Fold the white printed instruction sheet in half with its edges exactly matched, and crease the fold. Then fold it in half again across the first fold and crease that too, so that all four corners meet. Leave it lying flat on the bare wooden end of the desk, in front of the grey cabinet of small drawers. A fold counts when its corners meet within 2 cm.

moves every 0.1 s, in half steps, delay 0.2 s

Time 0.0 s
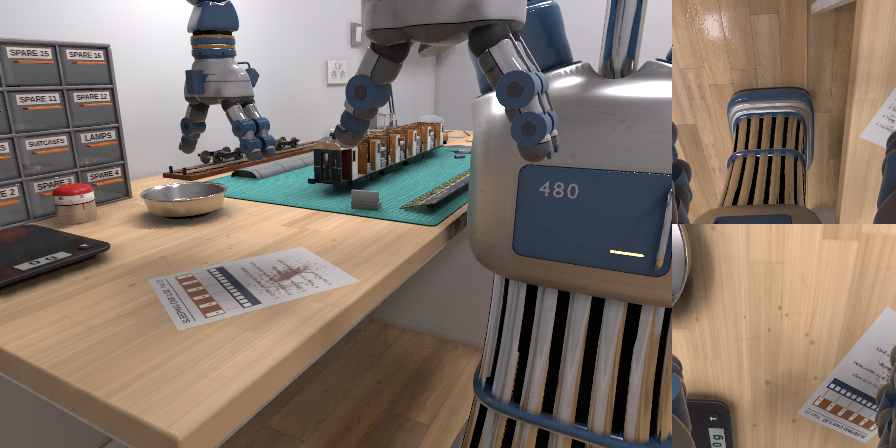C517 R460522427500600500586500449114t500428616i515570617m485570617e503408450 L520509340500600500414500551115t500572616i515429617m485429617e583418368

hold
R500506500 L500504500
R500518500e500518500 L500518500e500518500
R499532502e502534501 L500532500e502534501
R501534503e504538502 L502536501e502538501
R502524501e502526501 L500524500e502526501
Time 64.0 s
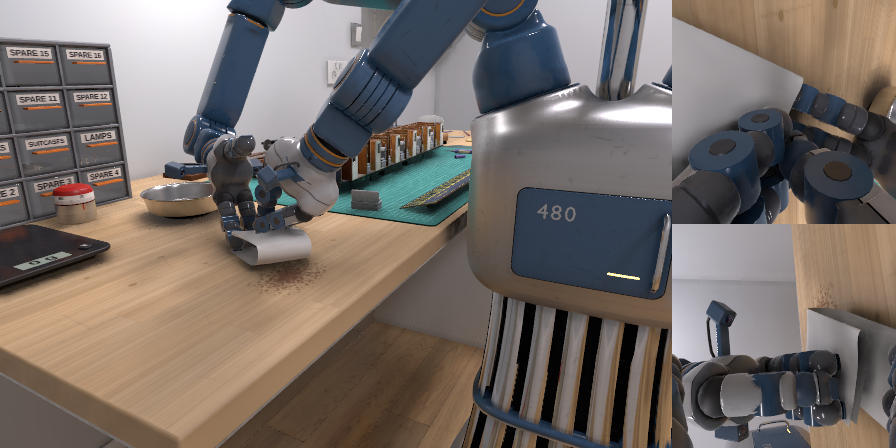C517 R470537411542523412490597521114t500428616i515570618m485572615e483458470 L479544408440573533437431536000t500504616i517495618m483496618e565451376

hold
Ri500506497m500506498
Rm500506498
Rm500506498
hold
Rm500506498
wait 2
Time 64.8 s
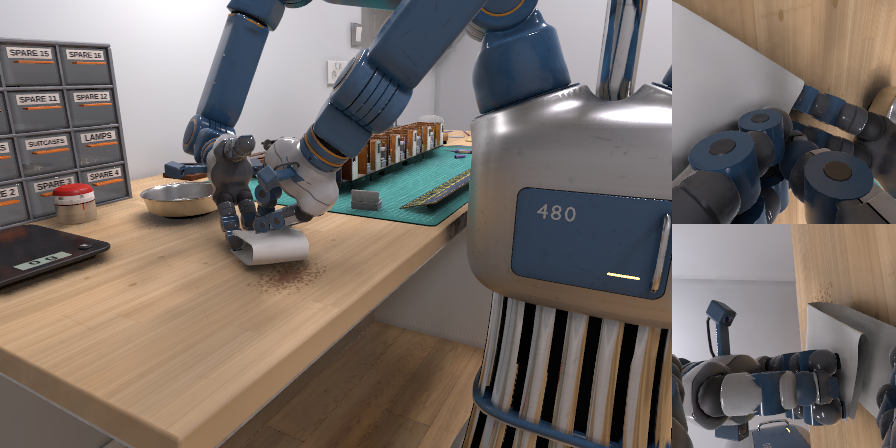C517 R470537411542523412490597521114t500428616i515570617m485570617e483457470 L479544408440573533437431536000t500504616i517495618m483496618e565451376

hold
L499506497497522496500
Rm500508496 L500510496495544493500
L502508496492546489500
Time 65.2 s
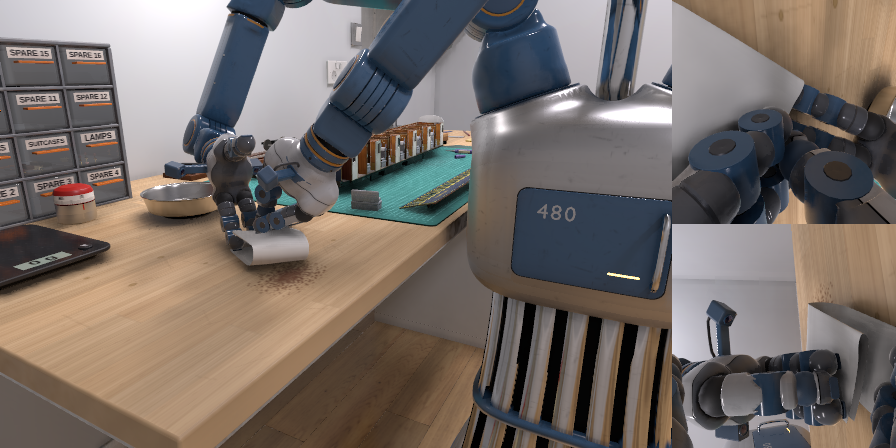C517 R471537411542523412490597521114t500428616i515571617m485570618e483457470 L479545407443573537438432540000t500504616i517495618m483496618e563450381

L505514494492542489500
Rm500508495 L503514495494538495500
Rm500508495 L502514496494532495500
Rm500509494 L501514498494526495500
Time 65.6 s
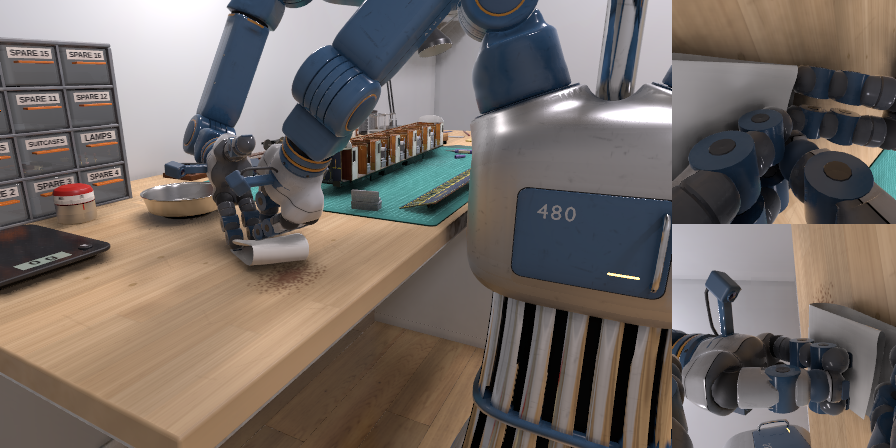C517 R470537411542523412490597521114t500428616i515570617m485569619e483457470 L480548406462579548452439562000t500504616i517495618m483496618e559456390

Rm500509494 L500514500495520497500
Rm500509493 L500514500495514497500
L500514500495510497500
Rm500509492 L499514502496508498500
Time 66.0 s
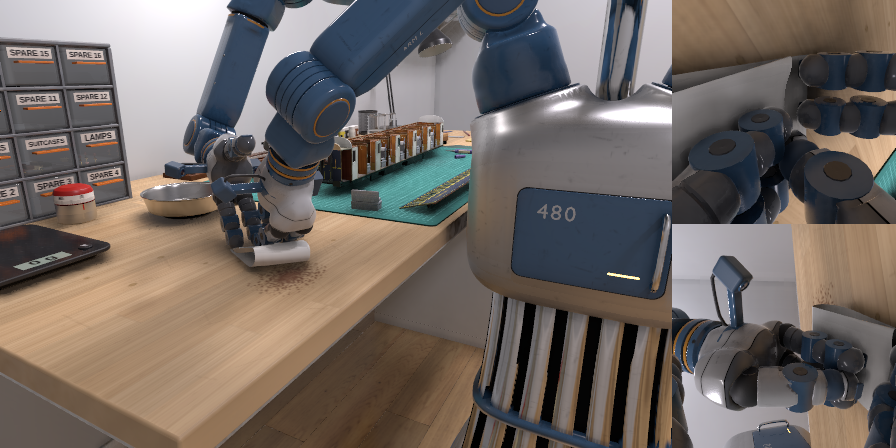C517 R470537411542523412490597520114t500428616i515570617m485569619e483457470 L480551406473582550461443573000t500504616i517495618m483496618e558463392

Ri500506497 L499512502496506498500
L499506502
Ri500507497m500507496 L497506505
Rm500507498 L496506509
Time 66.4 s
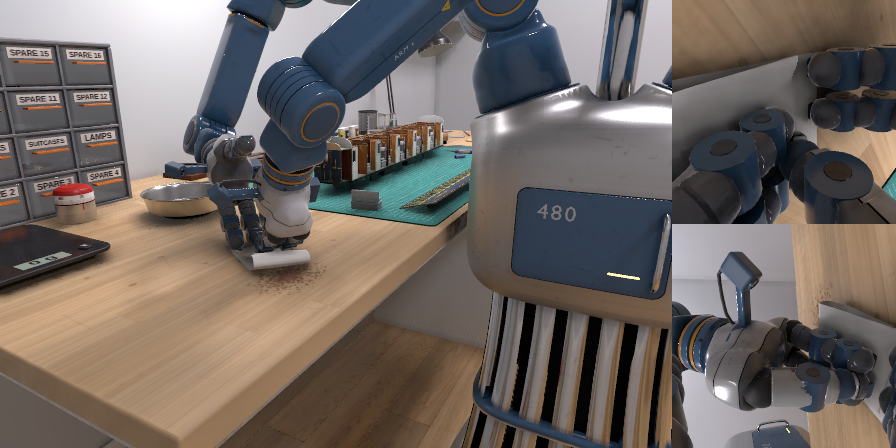C517 R471537411542523412490597520114t500428616i515570617m485572614e483458470 L480552406476584549464446576000t500504616i517496618m483497617e557466393

L495504511
Rm500506499
Rm500505498
Rm500506498
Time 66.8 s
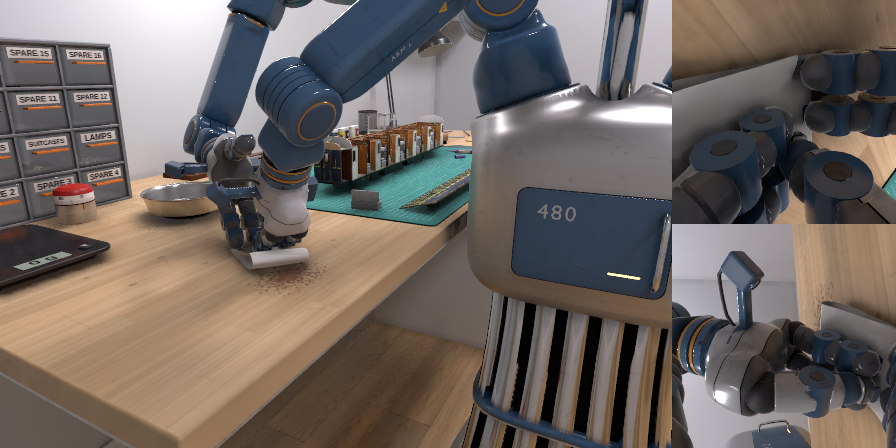C517 R470537411542523412490597520114t500428616i515570618m485572616e483457470 L479552407476584549464446576000t500504616i517496618m483497617e557467394

Ri500507496m500506498
hold
Rm500506497 Li498503498
Ri500507495
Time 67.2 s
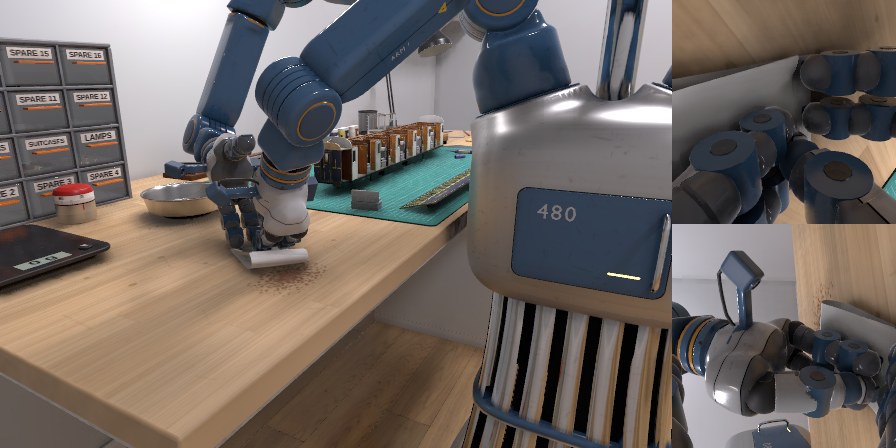C517 R471537411542523412490597521114t500428616i515570618m485571618e483457470 L479552407476584549464446576000t500504616i517496618m483497617e557467394

Ri500507495
Ri500507494
Ri500508494
hold
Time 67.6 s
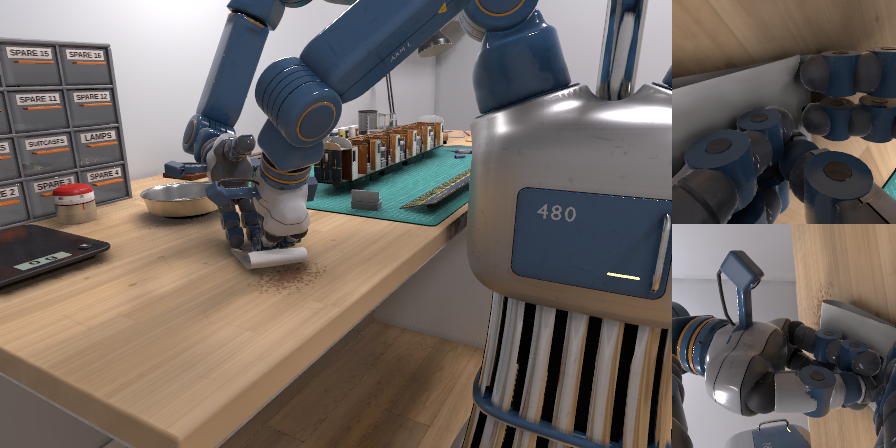C517 R470537411542523412490597521114t500428616i515570618m485570618e483457470 L479552407476584549464446576000t500504616i517496618m483497617e557467394

Ri500507494
Ri500506496
Rm500507496
hold
Ri500505498m499508495
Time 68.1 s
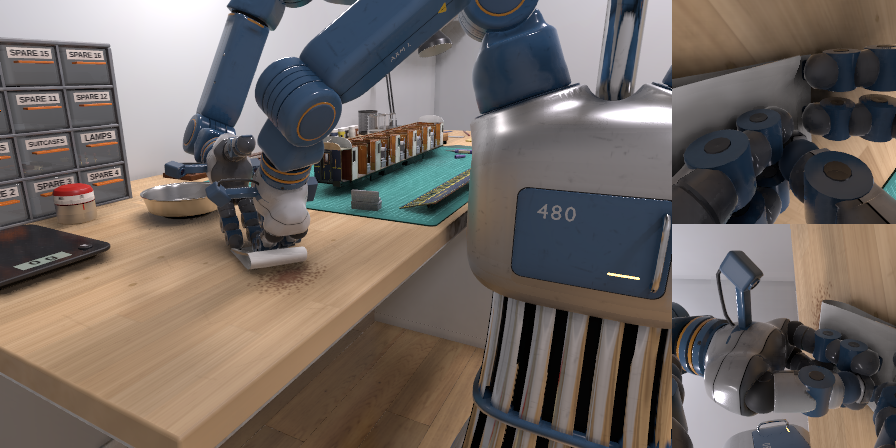C517 R470537411542523412490597521114t500428616i515572615m485570617e483457470 L479552407476584549464446576000t500504616i517496618m483497617e557467394

Ri500505499
hold
Ri500505499
hold
Rm500507497
Ri501505498
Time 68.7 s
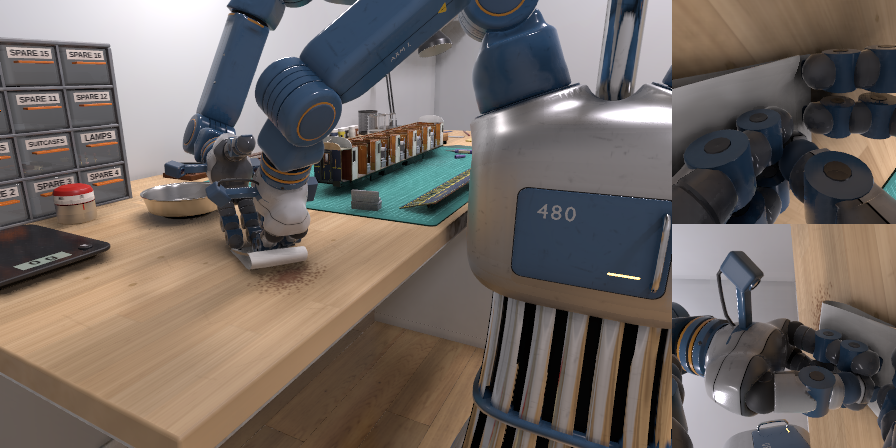C517 R470537411542523412489597521114t500428616i515571617m485571617e483457470 L479552407476584549464446576000t500504616i517496618m483497617e557467394

hold
hold
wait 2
Ri501506496
hold
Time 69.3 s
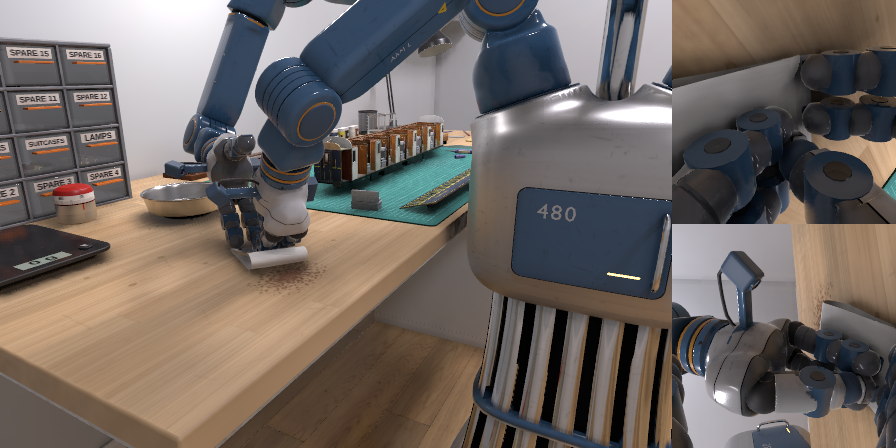C517 R470537411542523412490597521114t500428616i515570618m485570618e483457470 L479552407476584549464446576000t500504616i517496618m483497617e557467394

hold
Ri501506495
Ri500506495
Ri500506494
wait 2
Ri500505495
Rm499508495
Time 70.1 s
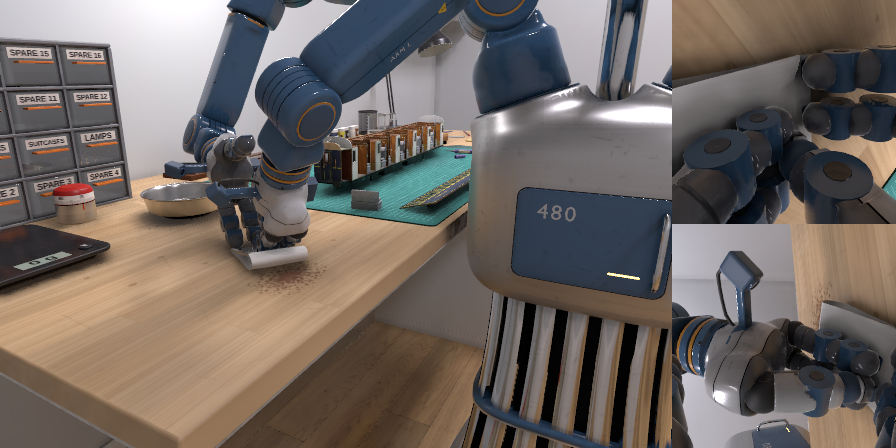C517 R470537411542523412490597521114t500428616i515571615m485570618e483457470 L479552407476584549464446576000t500504616i517496618m483497617e557467394

Ri500504498
Ri500504499
Ri500503500
Ri500503500m499508496
Ri500503500
Ri500503500
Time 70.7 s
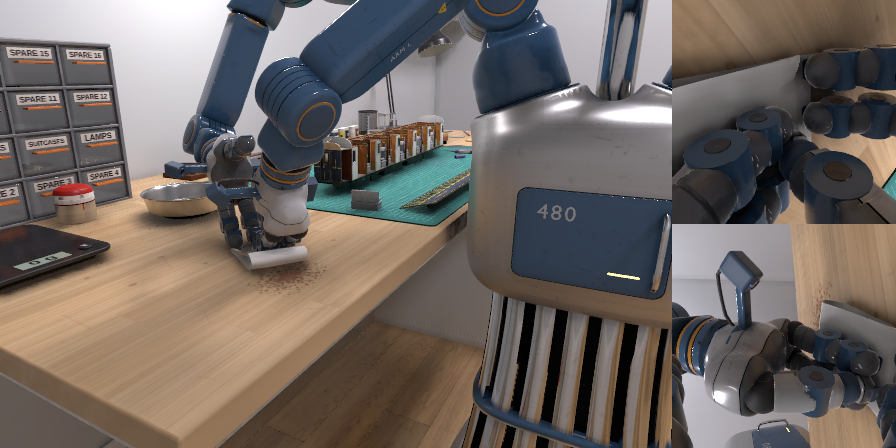C517 R470537411542523412489597521114t500428616i515571616m485571617e483457470 L479552407476584549464446576000t500504616i517496618m483497617e557467394

hold
hold
Ri501503499
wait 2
R503502499
R503494499
R499492502501500498500i500503499
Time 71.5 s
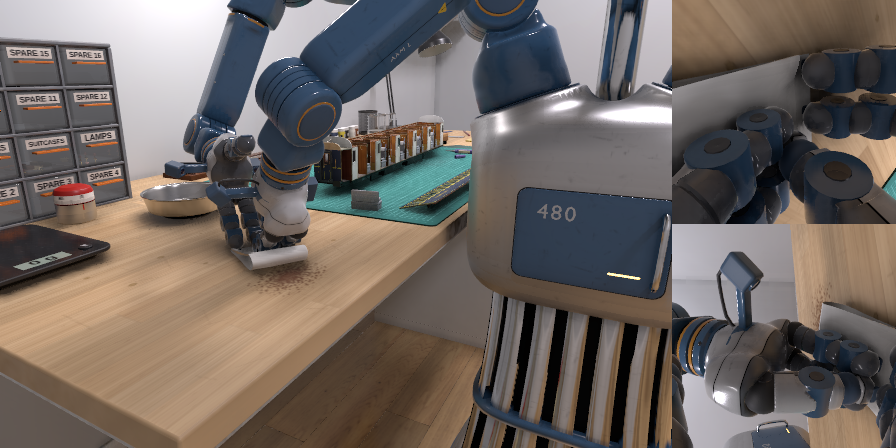C517 R470537411542523412489597521114t500428616i515571617m485571617e484457470 L479552407476584549464446576000t500504616i517496618m483497617e557467394

R495496506504500502500i500501500
R495504506505500503500i499498501m500503499
R497512501505500503500m500501500
R500514500i500497501m500501500
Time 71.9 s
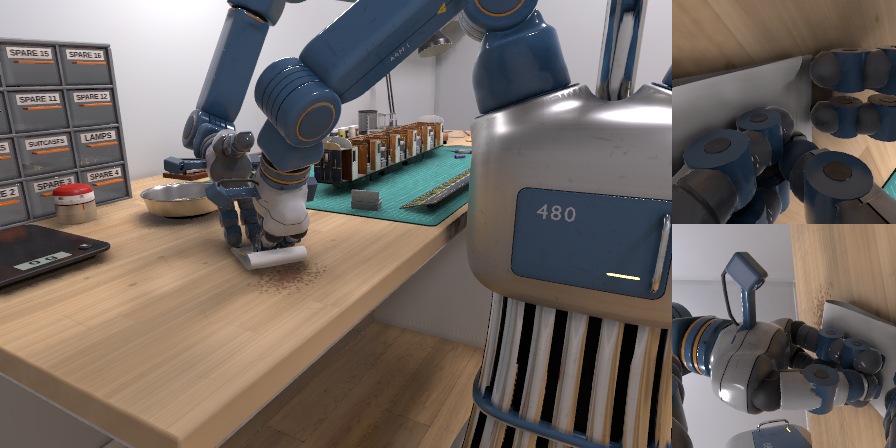C517 R470536411542526413489597523114t500428616i516574616m484575615e484455470 L479552407476584549464446576000t500504616i517496617m483497617e557467394

R501510498502500501500 L499504502
R501508498m501504498
Rm501505497 L500504504
Rm502506496 L498504508503500499500
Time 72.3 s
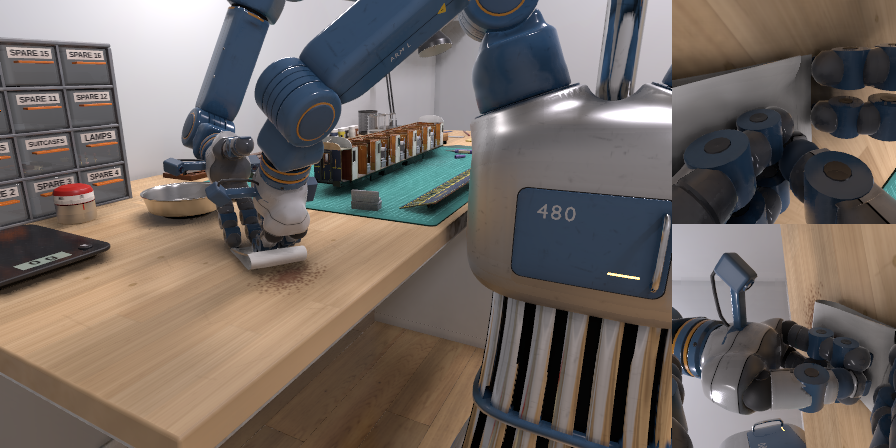C517 R470537412541528413488596526114t500428616i515570618m484569619e484455470 L479552407476584549464446576000t500504616i517496617m483497617e557467394

Ri500501499 L497504512504500500500
Ri500502499m502507496 L497504512504500502500
L496504513504500502500
R502504496 L497504512
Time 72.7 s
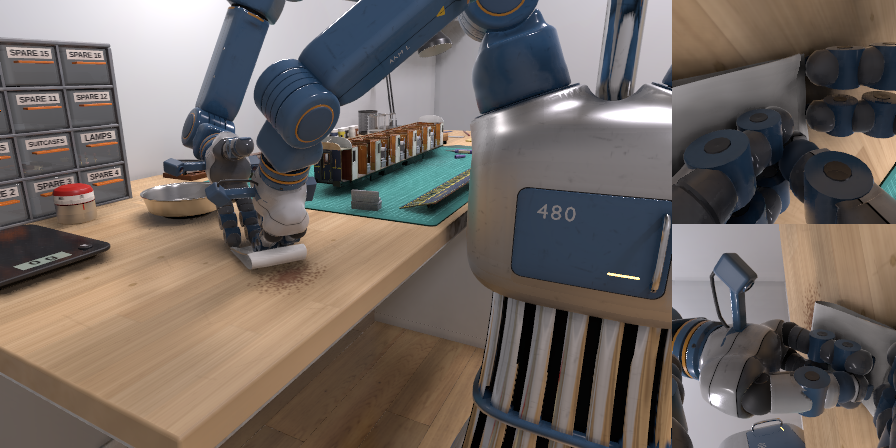C517 R470538412541529414488596526114t500428616i516569618m484569618e484455470 L479552409476583550464444575000t500504616i517496617m483497617e557468394

Ri499502499
Rm502507496 L499504506502500501500
Ri499503499 L500504504
hold
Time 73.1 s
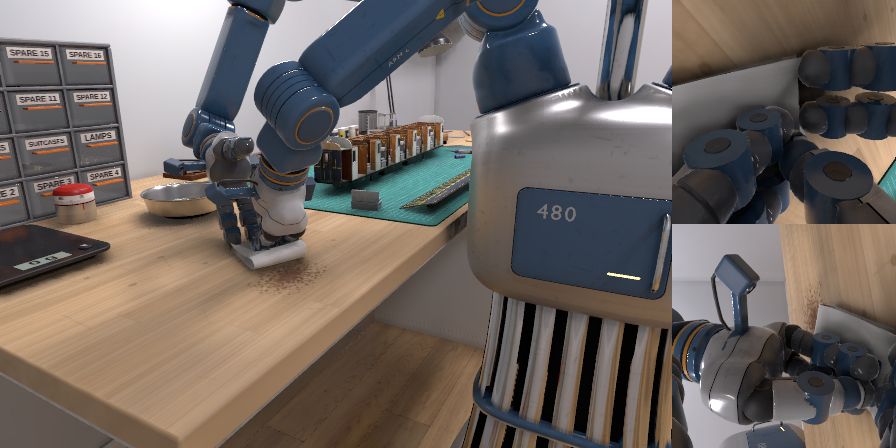C517 R470538412541529414488596526114t500428616i516570618m484570617e484455470 L478552410475582551465443574000t500504616i517496617m483497617e557468394

Rm502507497
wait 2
Ri499503498
hold
Ri499504498m503507496
hold
Rm503508496
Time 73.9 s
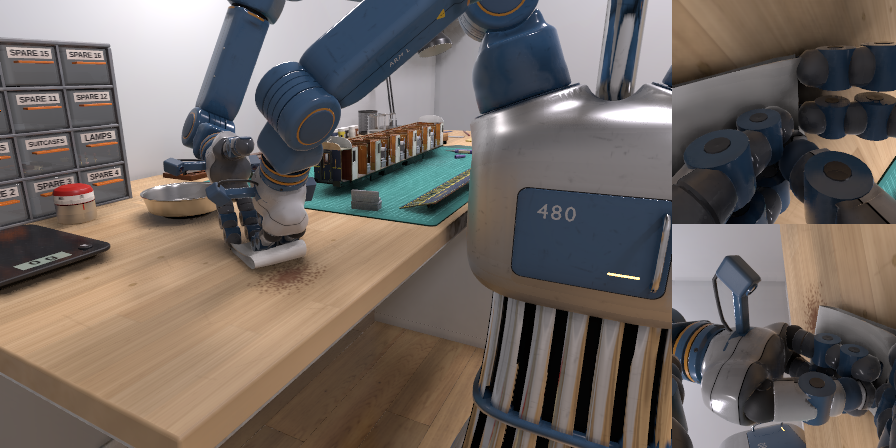C517 R470537412541528414488596526114t500428616i516570618m484570617e484455470 L478552410475582551465443574000t500504616i517496617m483497617e557468394

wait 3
Ri498504498
hold
Rm503508495
hold
hold
Rm503508495
hold
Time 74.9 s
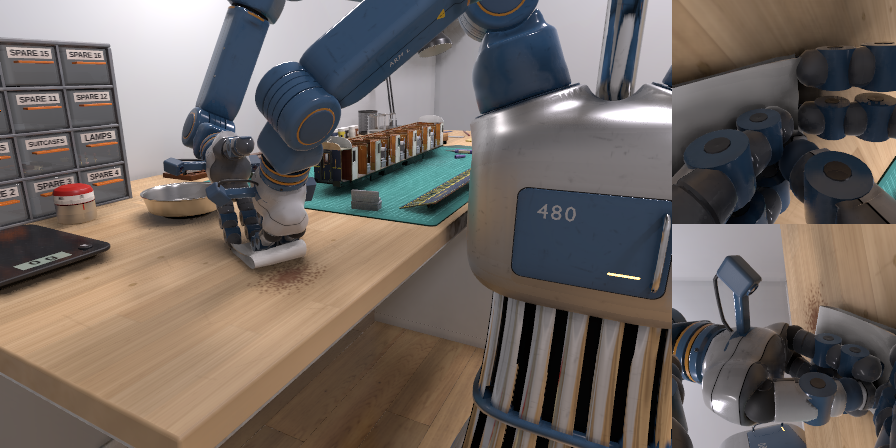C517 R470537412541528413488596526114t500428616i516570618m484570617e484455470 L478552410475582551465443574000t500504616i517496617m483497617e557468394

hold
hold
hold
hold
hold
Rm503507497
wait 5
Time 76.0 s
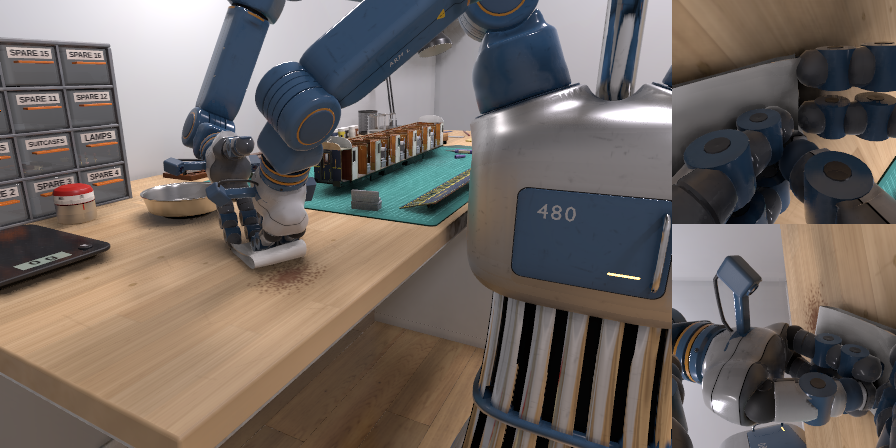C517 R470537412541528413488596526114t500428616i515570617m485571617e484455470 L478552410475582552465443574000t500504616i517496617m483497617e557468394

hold
hold
hold
hold
hold
Rm503508495
Ri498505497
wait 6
Ri497504498
hold
hold
Rm504507496
hold
Ri498504499m504507497
Rm503507497
hold
hold
Rm502508496
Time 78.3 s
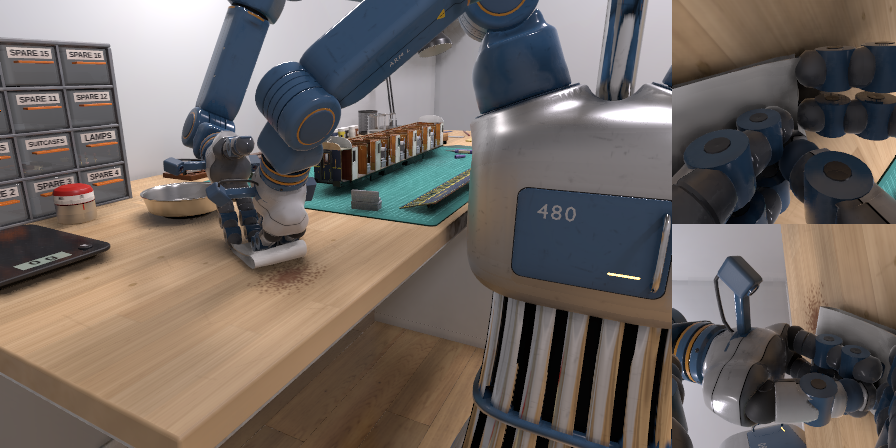C517 R470537412541528413488596525114t500428616i515570618m486570618e484455470 L478552410475582552465443574000t500504616i517496617m483497617e557468394

R500506500
R497496501496500498500i499505497m501508495
R495488502495500497500
R485486490493500497500i499503497m500507495
R478488481493500497500i501499500m499500500
R483502485495500497500m498497501
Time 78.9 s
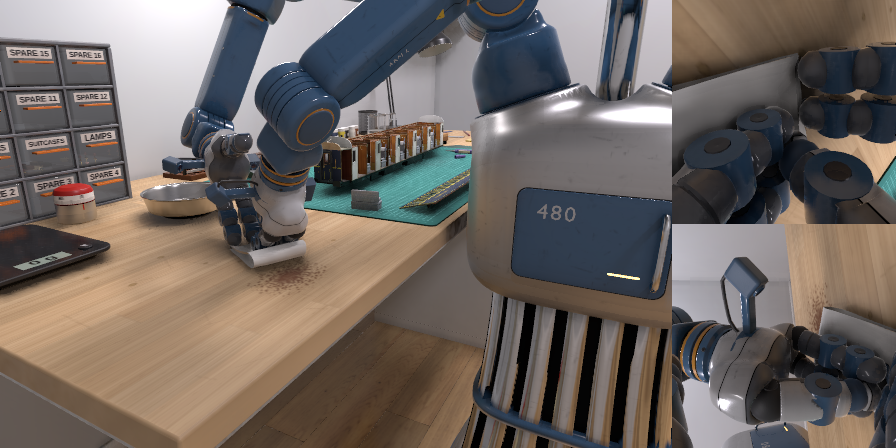C517 R469536412542526413489597523114t500428616i514572617m487574616e484456470 L478552410475582552465443574000t500504616i517496617m483497617e557468394

R492514494495500497500i502499500
R499516497m499498501
R500514500
R500508500m500501498
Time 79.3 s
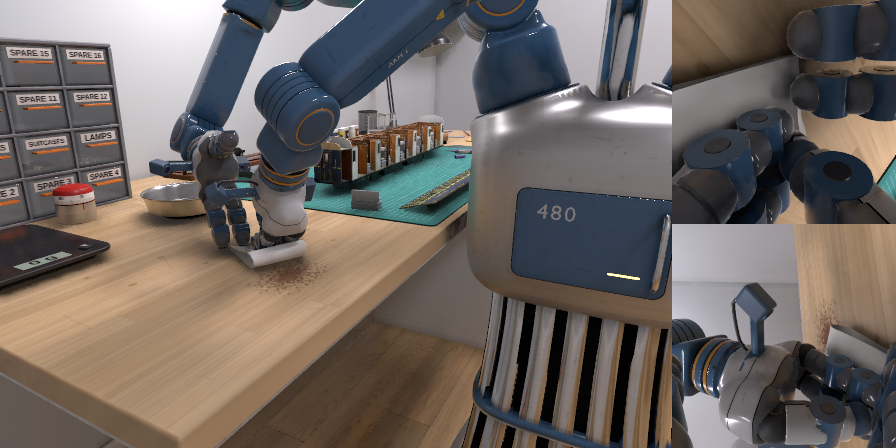C517 R466537409542521412491598519114t500428616i515568619m485570618e483461469 L478552410475582552465443574000t500504616i517496617m483497617e557468394

Ri500503498m500503497 L501500503
R501504498i500506496m500504496 L502488501498500499500
Ri500507496m500505495 L502474496496500498500
Ri500508495m500506494 L504468482495500497500
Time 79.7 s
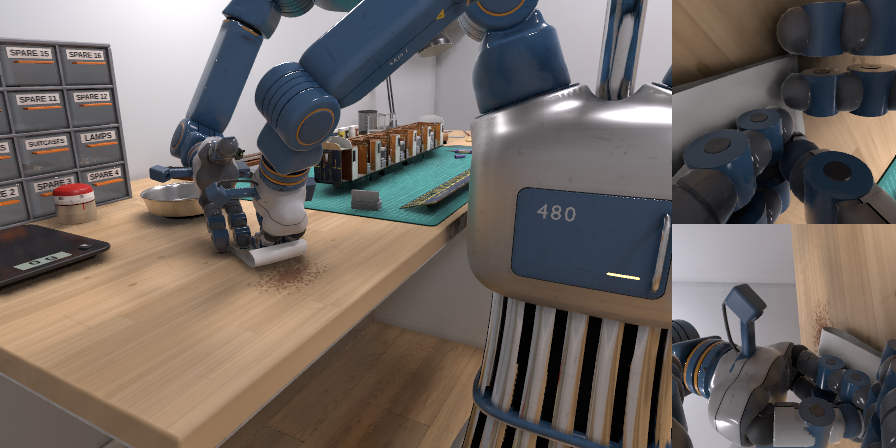C517 R466538409542521412491598519114t500428616i515567620m485566620e483461469 L478552410475582552465443574000t500504616i517496618m483497617e557466394

Ri500509494m500506495 L509472467494500495500
Ri500510493m500506496 L511480463494498495500
Ri500510492 L510490465495496497500
Ri500507492m500505498 L508496469496494498500t500504500i498498501m502497501
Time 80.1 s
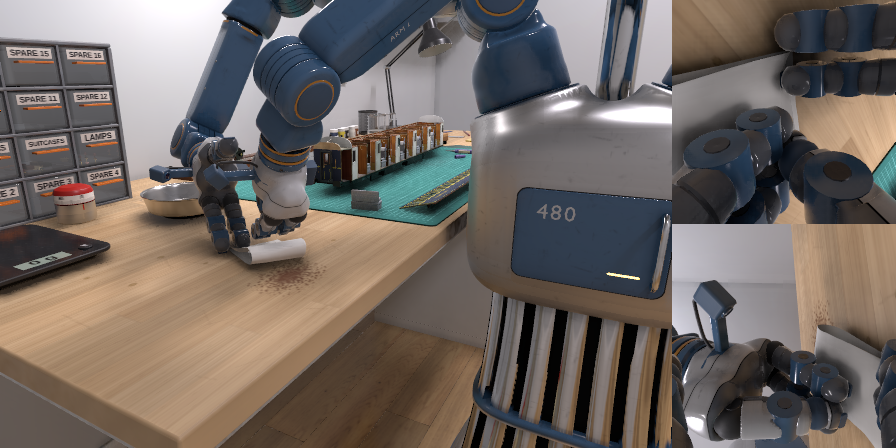C517 R466538409542521412491598519114t500428616i515567620m485569616e483461469 L480546405477585548463447576000t500504616i517496618m482497617e558460394

Rm500505499 L507498472496494498500
Ri500506495 L505500485
Ri500504498m500505499 Lt500500499i498501500m502500500
Ri500503500 Lm502501500
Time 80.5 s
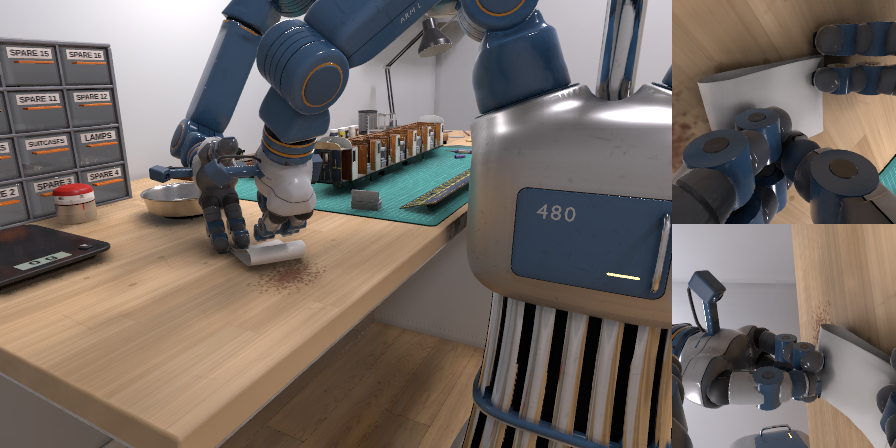C517 R466538409542521412491598519114t500428616i515570614m485570616e483461469 L482545399477587544459450576000t500506616i517495618m483496618e558458392

Ri500502501m499506499 Lt500499499i499502499
Ri500502501 L500502500
Ri500501501 L502512492500498500500
Ri500502501 L502524486t500501500i499500500m501500500
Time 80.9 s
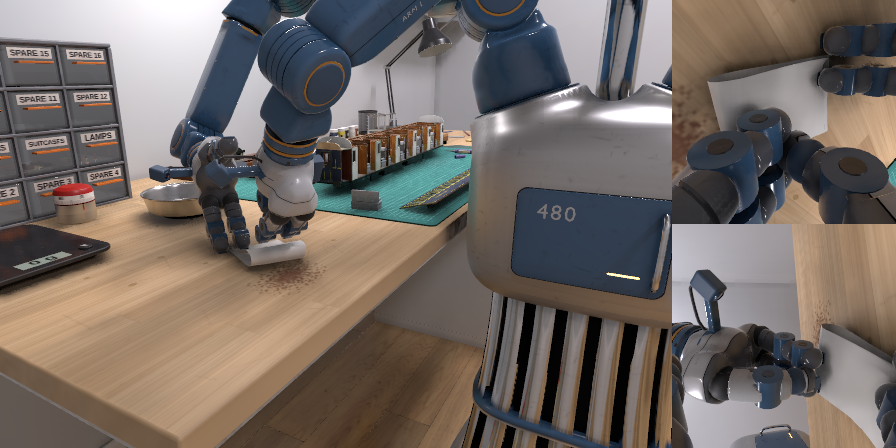C517 R465538409542521412491598519114t500428616i515571615m485569618e482461469 L482545399477587544459450576000t500507615i516495618m483495618e558458392

Ri500503500m499508496 L501526489498498499500t500500499
Rm500509495 L499522497t500494499i499504498m502504498
L496520503498500499500
Ri501504499 L497518505
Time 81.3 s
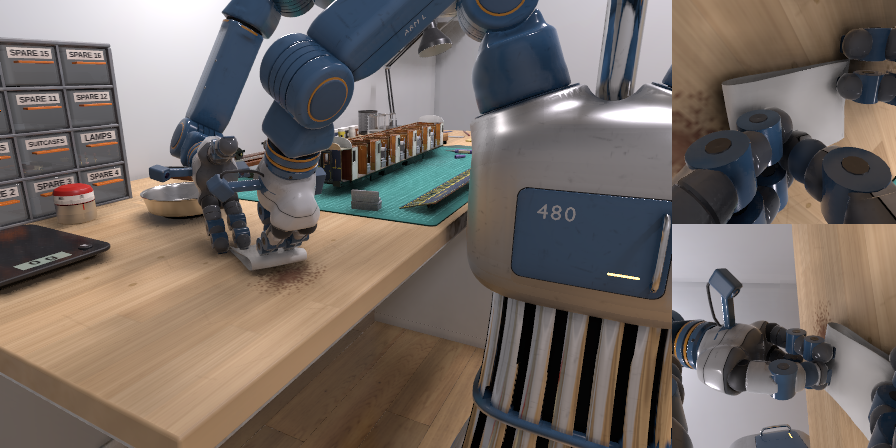C517 R465538409542521412491598519114t500428616i515570617m485568619e483461469 L482550397476587543458451576000t500507615i516495618m483496618e558462391

Rm500510494 L498510504
hold
Rm499510493
Rm499510492 Lt500496497
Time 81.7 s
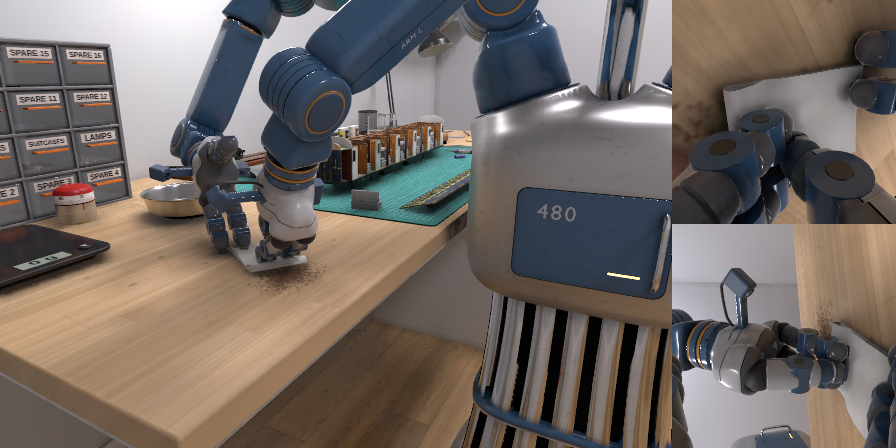C517 R466537409542521412491598519114t500428616i515570618m485569619e483461469 L482552397476587543458451577000t500505617i517496618m483496618e558464391

Ri500505497
hold
Ri500506496m499510493
Ri500508495
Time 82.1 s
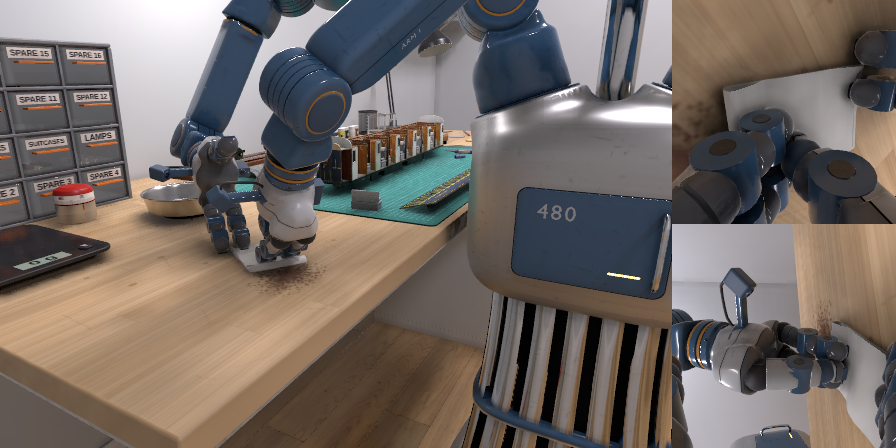C517 R466538409542521412491598519114t500428616i515568619m485570616e482461469 L482552397476587543458451577000t500505616i517496618m483496618e558464391

Ri500509494
Ri500510494m499509496
Ri500510493
Ri500510492m499508497
hold
Ri500507492m500508497
Rm500508497
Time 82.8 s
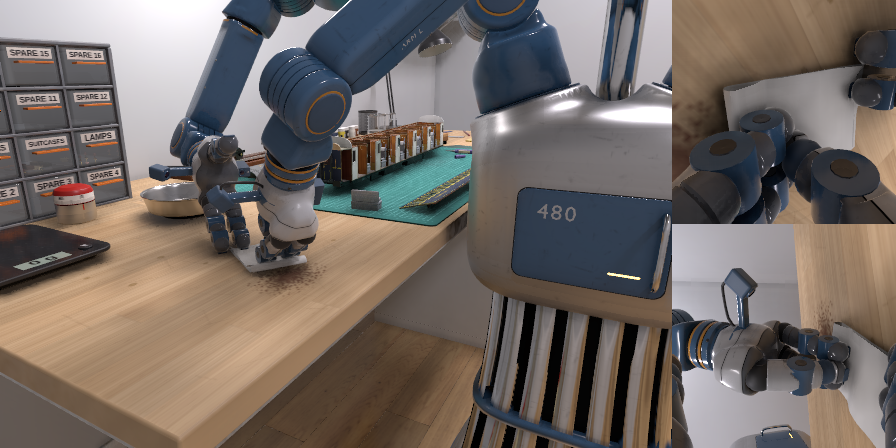C517 R466537409542521412491598519114t500428616i515571617m485571616e483461469 L482552397476587543458451577000t500505616i517496618m483496618e558464391

hold
Ri500505498
Ri500504499
Ri500503501
Ri500502501
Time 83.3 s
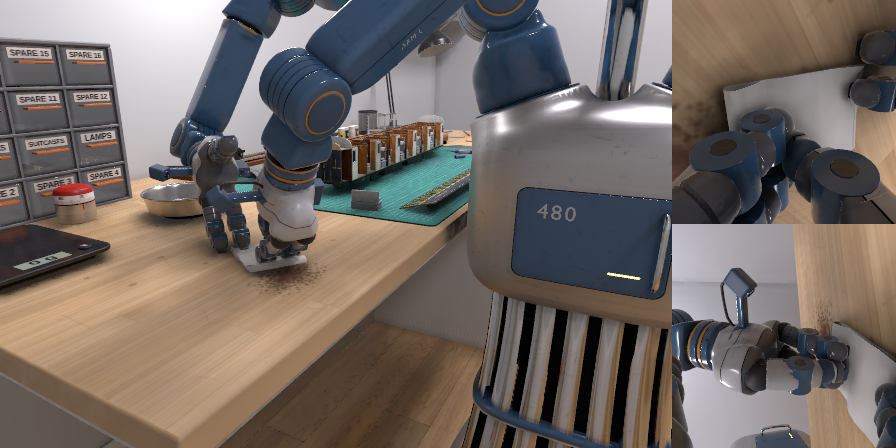C517 R466537409542521412491598519114t500428616i515573614m485570618e483461469 L482552397476587543458451577000t500505616i517496618m483496618e558464391

Ri500502501
Ri500502501
Ri500502501m500510495
hold
hold
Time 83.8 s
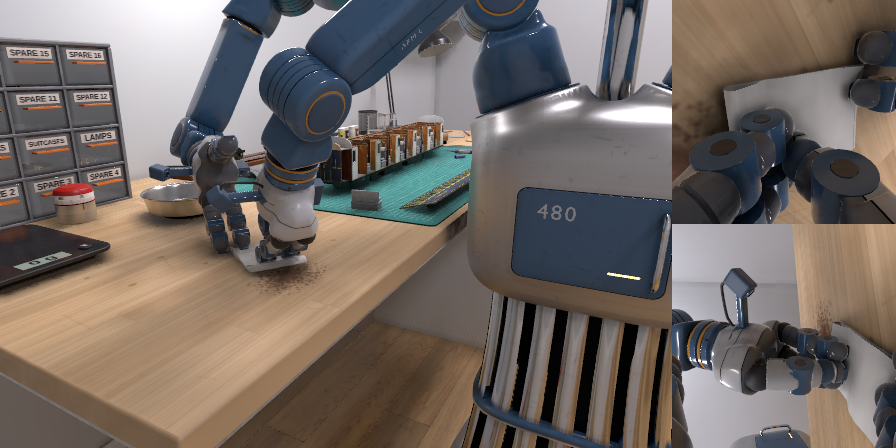C517 R466537409542521412491598519114t500428616i515571617m485570618e483461469 L482552397476587543458451577000t500505616i517496618m483496618e558464391

L500494500500504500500
Ri501503498m500511494 L500484496498506499500
L497484483
Ri501504497m500511493 L496494471498500499500
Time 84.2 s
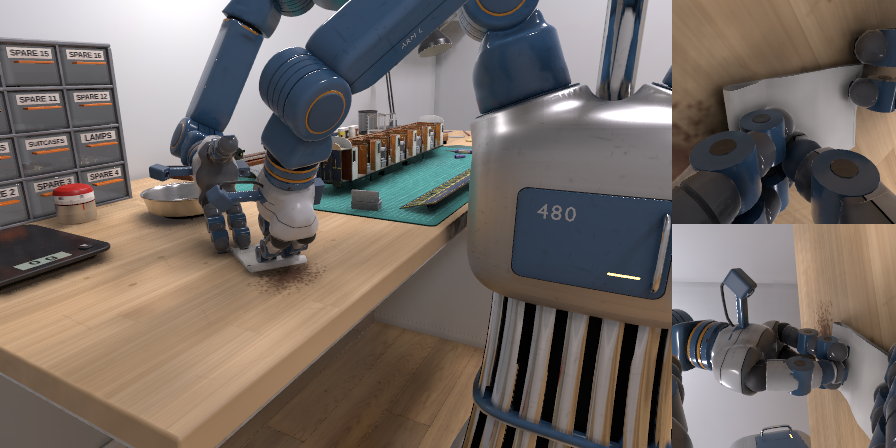C517 R466537409542521412491598519114t500428616i515570618m485569619e483461469 L482551397477587543460451577000t500505616i517496618m483496618e558463391

L495506478498500499500
Rm499512492 L497512492
Ri500504498 L497514501
L496514503
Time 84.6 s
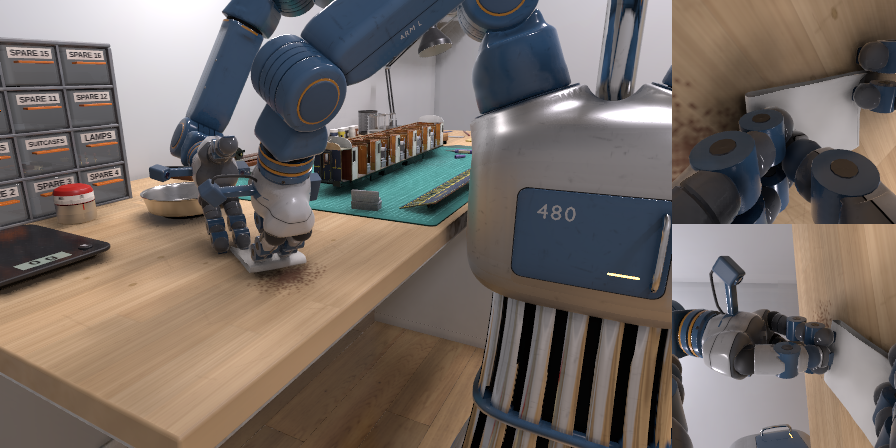C517 R466537409542521412491598519114t500428616i515570617m485570618e483461469 L481550393478588542460453578000t500505616i517496618m483496618e558466389

L499510502
L500504500
L502494501
L506486501
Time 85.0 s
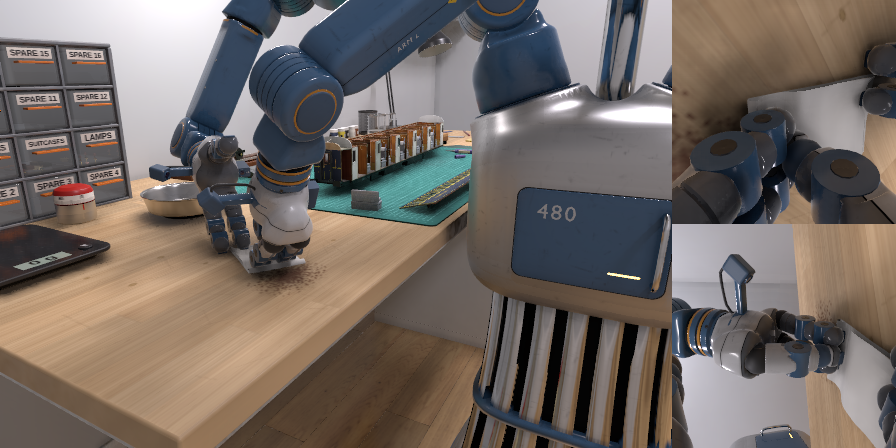C517 R466537409542521412491598519114t500428616i515571617m485571616e483461469 L481552393478588542460453578000t500505616i517497617m483497617e558467390

Rm500511495 L516488503
L525498508
L519510507
L506518505
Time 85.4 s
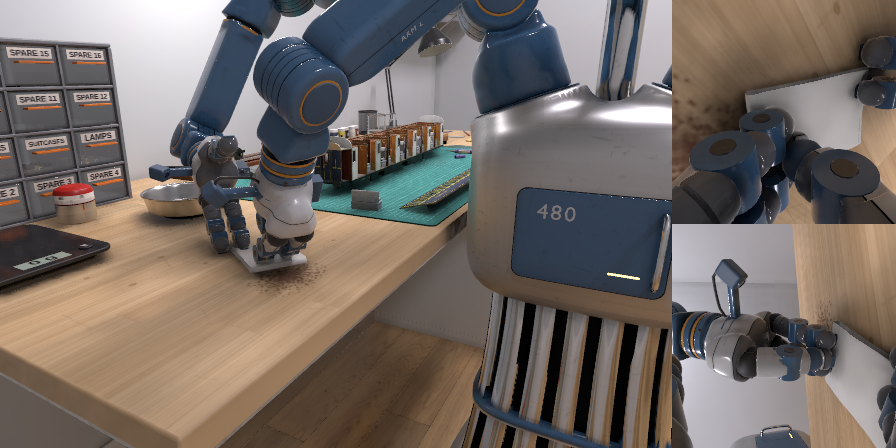C517 R466537409542521412491598519114t500428616i515571617m485570617e483461469 L483550394478588542460453578000t500505616i517496618m483496618e559461390

hold
L500508500
Ri500503499
hold
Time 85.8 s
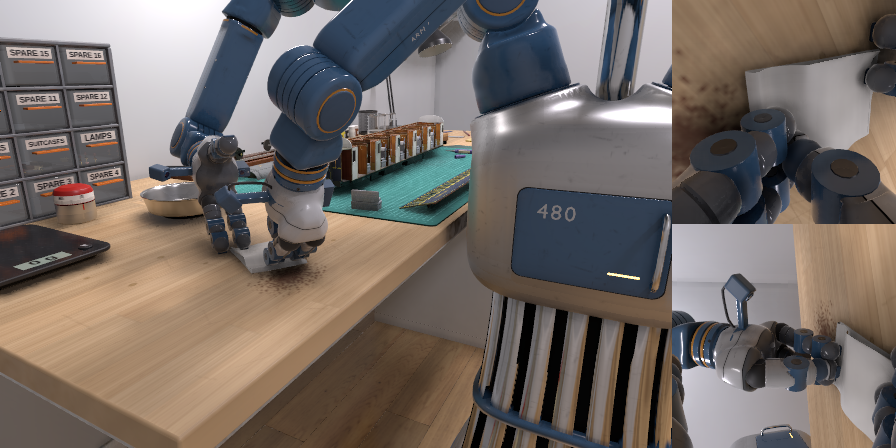C517 R466537409542521412491598519114t500428616i515571617m485570618e483461469 L485552395478588542460453578000t500505616i517497617m483497617e558461390

hold
Rm499512492
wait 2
Rm500512493
hold
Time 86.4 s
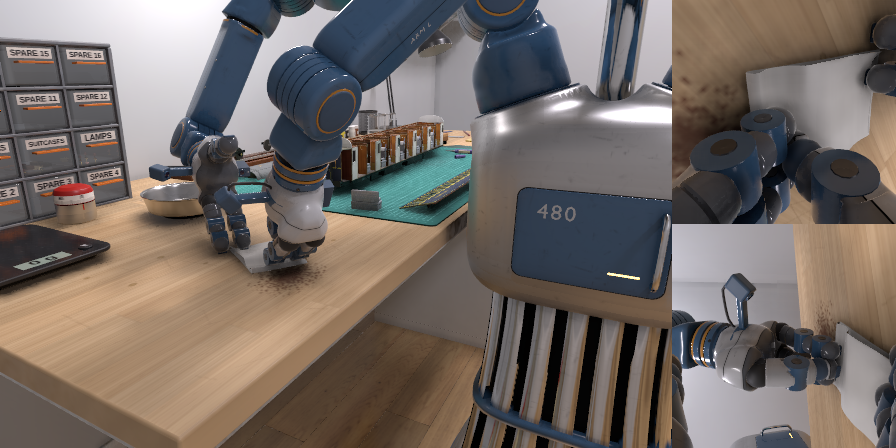C517 R466537409542521412491598519114t500428616i515570618m485570617e483461469 L485552395478588542460453578000t500505616i517497617m483497617e558461390

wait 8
Ri499504498
hold
hold
hold
hold
Rm500511494
Ri500504497
hold
R502502501
R502488501
R500470500502500501500i499502499 L503496499
R500454500507500503500i500498501 L503482499m502502499
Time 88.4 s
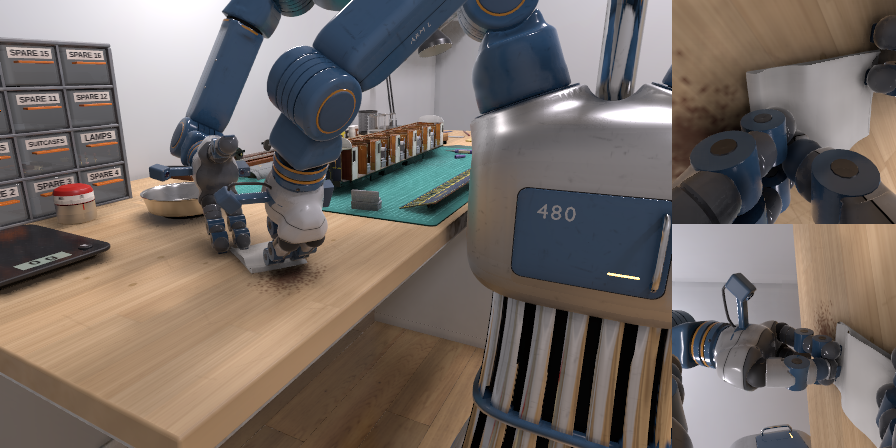C517 R466537409542521412491598519114t500428616i515573616m485572616e483460469 L485552395478588542460453578000t500505616i517497617m483497617e558461390

R499446502512500508500i500497502m500498502 L503460495
R497448505515500510500m500492505 L507438486502498501500
R493454510518500509500m500491505 L513430477504494502500t500500501i498499501m502499501
R492458512518500509500m500492504 L517436470502492501500t500523508i498476508m502476508e520442492
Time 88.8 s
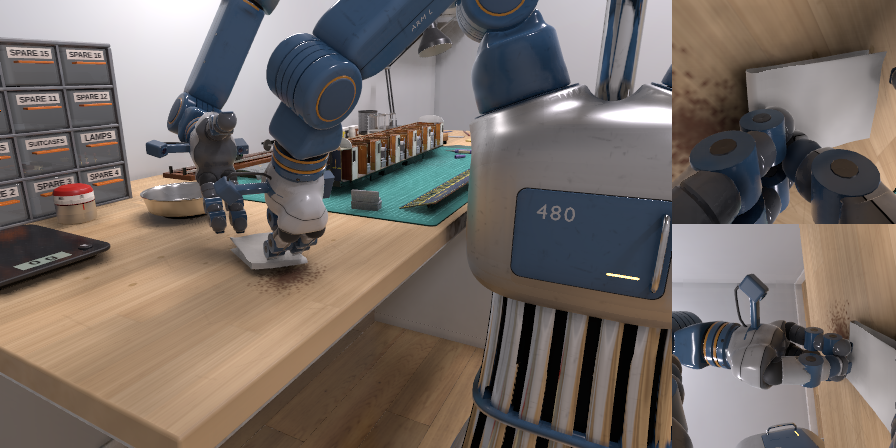C517 R465527409541528413488596525114t500428616i515572616m485580612e486446468 L485546394478588542460453578000t500505616i517496618m483497617e560454389

R490462511518498509500 L520442467502492501500t500550506i498448506m502448506e519448493
R491466509516496508500 L523446467503490499500t500563498i499436498m501436498
R492468507516492508500 L527450462501486498500m500449494
R495470506516488508500 L531454457500484500500i500469492
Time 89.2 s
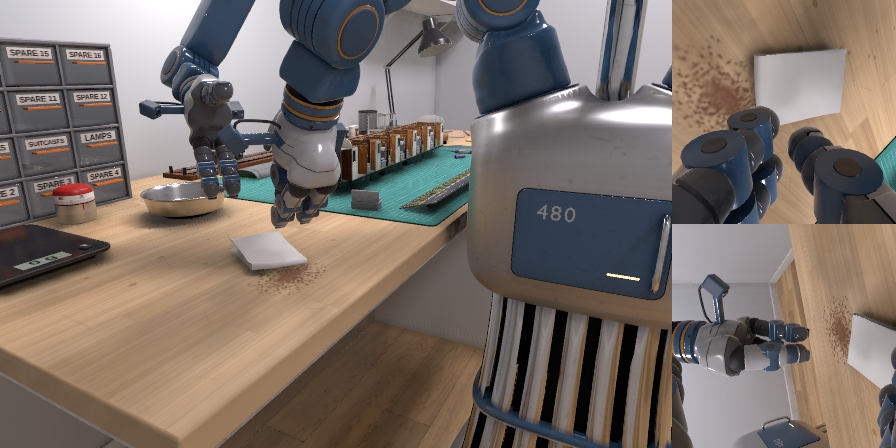C517 R463518411539543419481590538114t500428616i515571617m485571617e491434466 L489532387474587542456451575038t500532624i515471625m485471625e565441387

R497472507514486507500 L535458455500484500500t500514494
R497476507512484508500 L539464452500482500500t500506497
R497482505510486507500 L539470450500478500500
R501490503505492503500 L544476446500476500500i500495497m500495497
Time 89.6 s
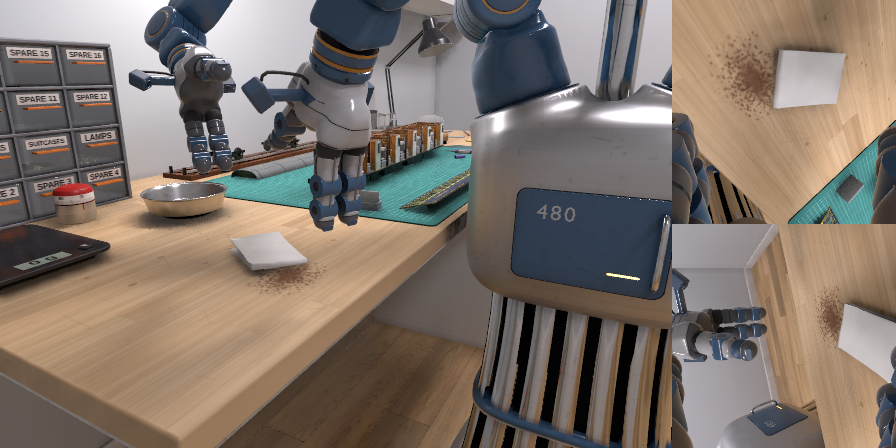C517 R462511413544554428472584546114t500428616i515571617m485571617e494428463 L497522377469587539446450568112t500570617i516435620m485435620e572430383

L538484454500480500500
L519492478
hold
hold
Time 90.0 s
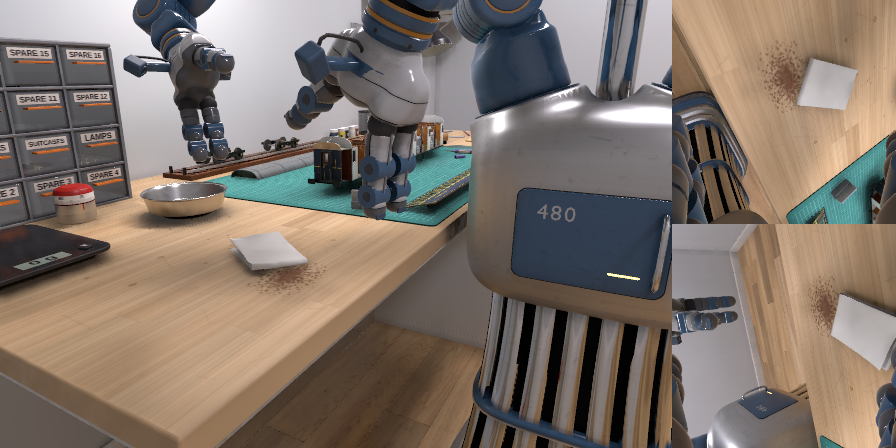C517 R462509413546558432468582548114t500428616i515571617m485571617e494427462 L505518367463587534437450559115t500572616i516433620m485433620e578423379

hold
hold
R500500500
hold
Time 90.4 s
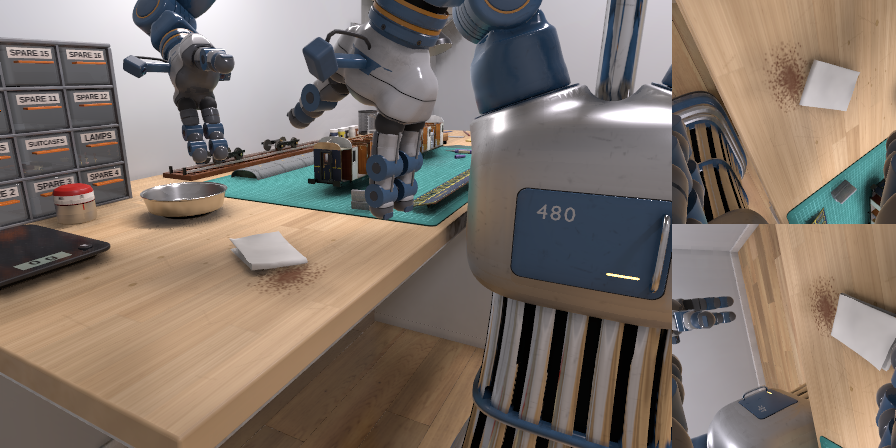C517 R462509413546557432468582548114t500428616i515571617m485571617e494427462 L505517367463587534437450559115t500572616i516433620m485433620e578424380

hold
hold
hold
hold
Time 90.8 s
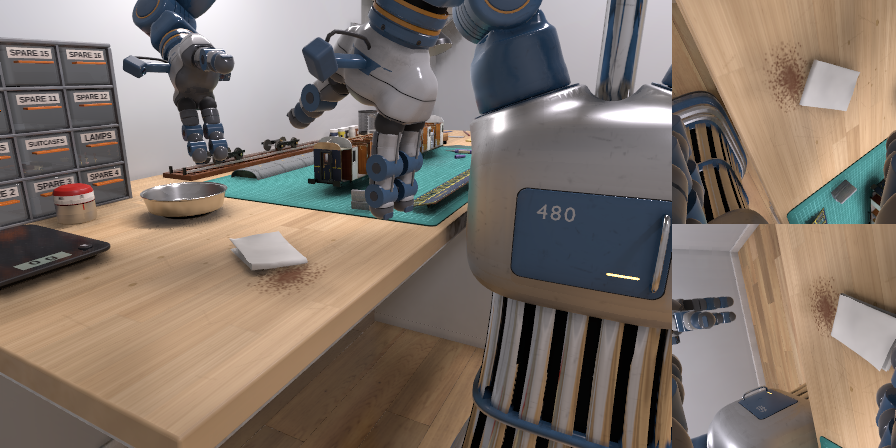C517 R462510413546557432468582548114t500428616i515571617m485571617e494428462 L505517367463587534437450559115t500572616i516433620m485433619e578424380

hold
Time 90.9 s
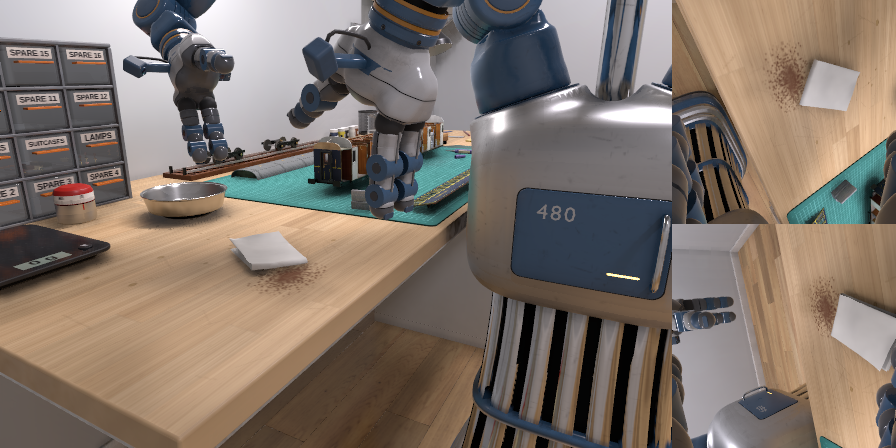C517 R462510413546557432468582548114t500428616i515571617m485571617e494428462 L505517367463587534437450559115t500572616i516433620m485433619e578424380

Lm500497498
Lm500497498
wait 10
Li500498498
hold
hold
Lm500497498
Lm500497498
Lm500497498
done
